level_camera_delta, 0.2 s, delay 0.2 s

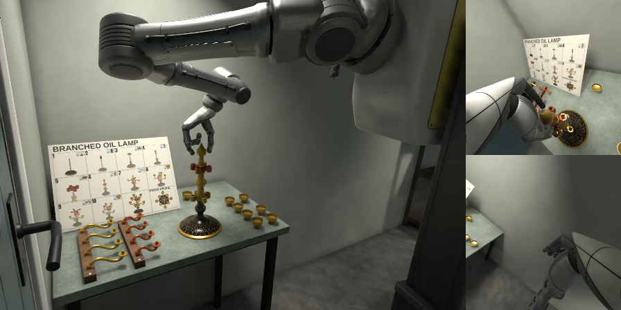R 442 -4 1169, 6 100 2, -55 2 83, 104, tips 9 -10 133, 25 112 135, 7 113 135, -11 113 131. L -94 256 909, 18 98 5, 98 -18 1, 23, tips 14 -23 134, 17 -79 136, 7 -47 80, -11 -44 71. Base. Camera 543, 1 28 96, 100 -5 0

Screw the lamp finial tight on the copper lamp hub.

R500500500r500500500 L500500500500500500492t501494500i500506500m500500501r500500500 B500500500
